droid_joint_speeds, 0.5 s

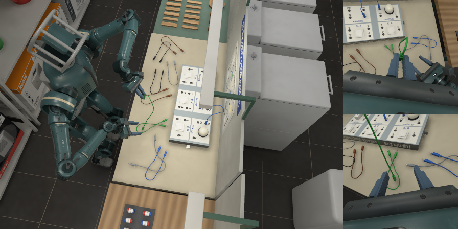R joints 74 69 -102 139 -164 47 70, 418 -154 145, 69 39 -61, 49 -87 -1, 60. L joints 120 17 -95 110 -95 73 77, 437 -42 341, 53 -21 -82, -35 -94 1, 11. Torso joints 409. Base. Camera 683 -779 1572, -5 47 -88, 99 17 3

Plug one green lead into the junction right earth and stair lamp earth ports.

[-0.34, -0.28, 0.34, -0.05, 0.01, 0.21, -0.13, 0.46, -0.02, 0.32, 0.21, 0.03, 0.07, -0.29, -0.77, 1.00, -0.002, 0.000, 0.000, 0.000]
